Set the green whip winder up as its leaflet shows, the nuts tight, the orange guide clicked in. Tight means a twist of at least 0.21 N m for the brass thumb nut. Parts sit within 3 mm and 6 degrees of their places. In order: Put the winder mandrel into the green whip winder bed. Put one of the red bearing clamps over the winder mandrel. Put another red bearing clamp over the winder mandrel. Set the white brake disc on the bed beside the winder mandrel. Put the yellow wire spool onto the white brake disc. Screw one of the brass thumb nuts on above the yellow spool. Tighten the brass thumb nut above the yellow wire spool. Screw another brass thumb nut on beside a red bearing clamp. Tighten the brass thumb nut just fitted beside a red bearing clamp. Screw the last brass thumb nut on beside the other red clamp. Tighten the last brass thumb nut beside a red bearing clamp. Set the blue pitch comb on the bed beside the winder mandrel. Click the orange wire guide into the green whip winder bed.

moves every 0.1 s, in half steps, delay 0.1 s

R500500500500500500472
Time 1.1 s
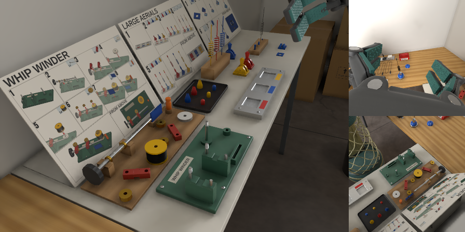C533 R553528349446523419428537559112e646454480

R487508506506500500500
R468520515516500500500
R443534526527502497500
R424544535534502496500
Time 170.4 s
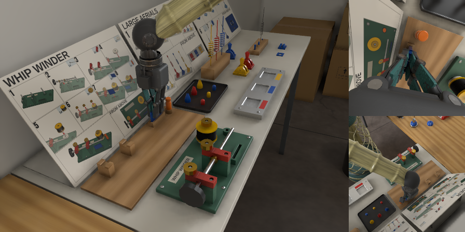C533 R480616445500600500589500454005e588503454

R521414481e524432497
R542428463e533418495
R566454445
R579478433
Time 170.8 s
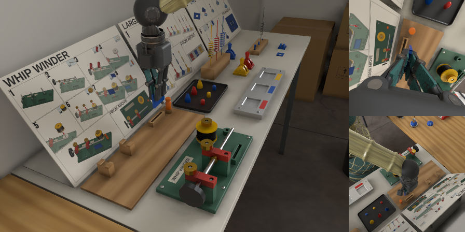C533 R487600439500600500588501453005e595487454

R585492427
R587500426
R588500428
R588500428
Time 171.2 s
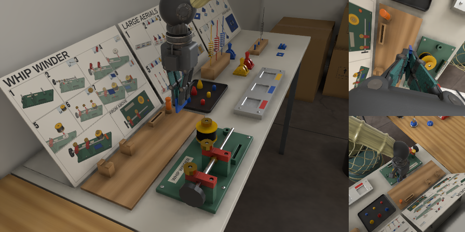C533 R505599424499600501588501453005e603472451

R588500425
R587502426e525448465
R585504427e521452460
R575520437e511468464
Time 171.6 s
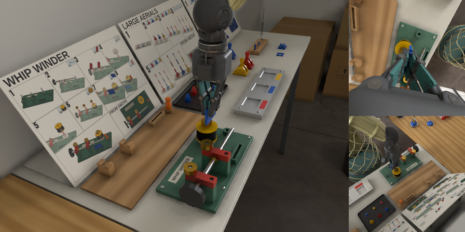C533 R523599409499600501588501453005e608461444

R561538449
R539554468
R518556484
R506544495
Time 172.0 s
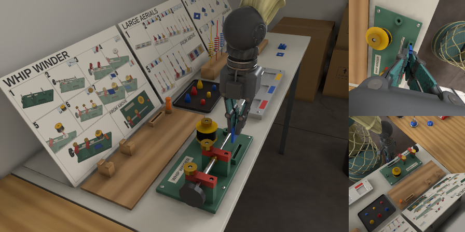C533 R534607400500600501588500453005e605461438

R502528499
R502516499
R502510499
R500506500
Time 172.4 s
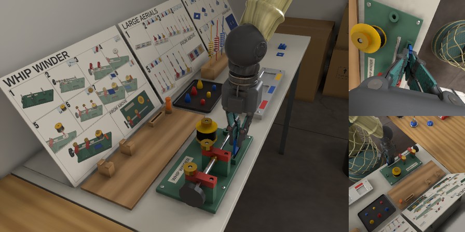C533 R535613399500600500588500453005e603464437

hold
hold
hold
R499504498500502500500
R497508500
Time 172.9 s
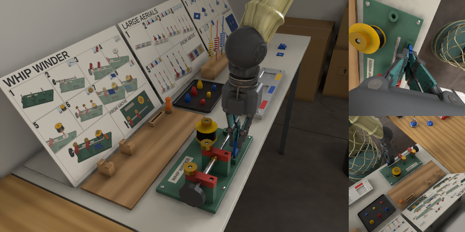C533 R535614399500600500588500453005e603464437

R497508500
R500506500
R500506500
R500508500
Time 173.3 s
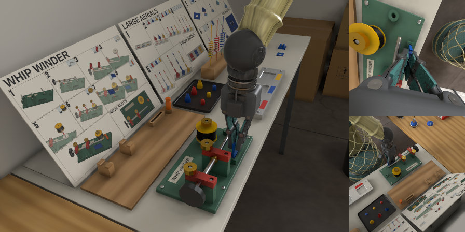C533 R534615399500600500588500453005e602465437

hold
hold
hold
hold
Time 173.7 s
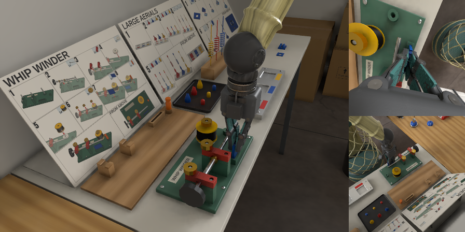C533 R534616399500600500588500453005e601465437

hold
R502508499
R502516499
R500514500
hold
